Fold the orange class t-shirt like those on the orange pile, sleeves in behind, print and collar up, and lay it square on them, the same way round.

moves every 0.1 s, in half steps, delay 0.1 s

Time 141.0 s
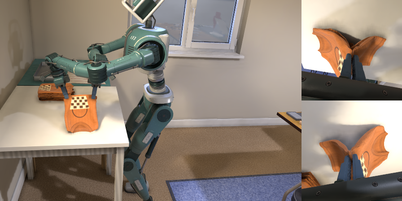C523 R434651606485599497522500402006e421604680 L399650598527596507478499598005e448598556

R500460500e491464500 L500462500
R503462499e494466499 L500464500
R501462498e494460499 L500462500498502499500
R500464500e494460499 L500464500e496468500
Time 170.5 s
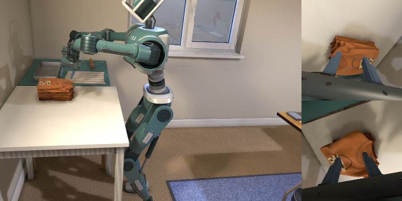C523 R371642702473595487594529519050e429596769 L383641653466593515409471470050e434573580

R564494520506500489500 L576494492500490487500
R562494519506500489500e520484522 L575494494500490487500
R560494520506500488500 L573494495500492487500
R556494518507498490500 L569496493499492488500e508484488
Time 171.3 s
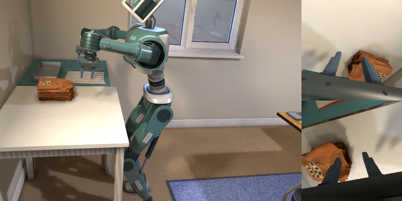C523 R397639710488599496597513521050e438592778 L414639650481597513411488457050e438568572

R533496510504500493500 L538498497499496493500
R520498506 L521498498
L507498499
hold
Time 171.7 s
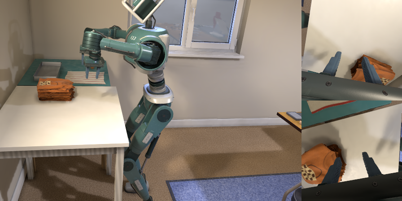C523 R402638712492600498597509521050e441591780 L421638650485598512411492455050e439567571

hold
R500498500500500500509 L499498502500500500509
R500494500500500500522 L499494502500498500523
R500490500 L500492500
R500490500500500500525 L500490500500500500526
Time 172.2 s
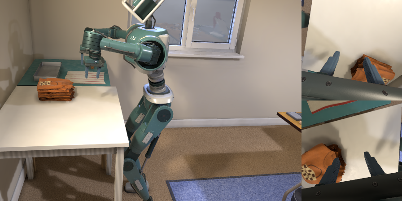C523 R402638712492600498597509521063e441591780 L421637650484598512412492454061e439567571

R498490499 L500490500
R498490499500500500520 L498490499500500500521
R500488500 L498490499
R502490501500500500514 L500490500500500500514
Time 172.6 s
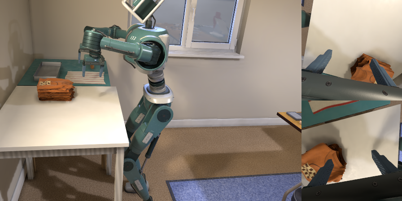C523 R402635712492600498597509521100e440590779 L421635650484598512412492454100e440566571

R500492500 L500490500
R500492500 L500492500
hold
hold
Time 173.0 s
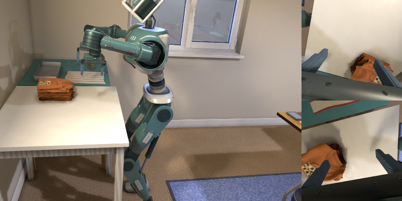C523 R402633712492600498597509521110e440590779 L421633650484598512412492454110e440565571

hold
hold
hold
hold
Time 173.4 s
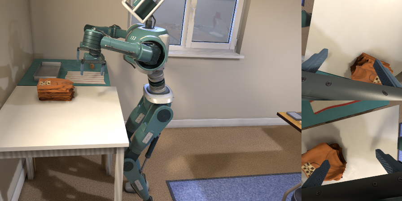C523 R402633712492600498597509521110e440590779 L421633650484598512412492454110e440565571

hold
hold
hold
hold
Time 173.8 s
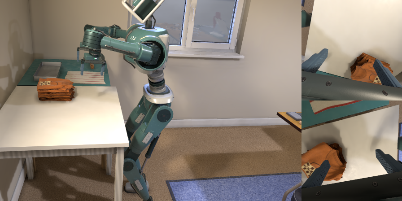C523 R402633712492600498597509521110e440590779 L421633650484598512412492454110e440565571

done
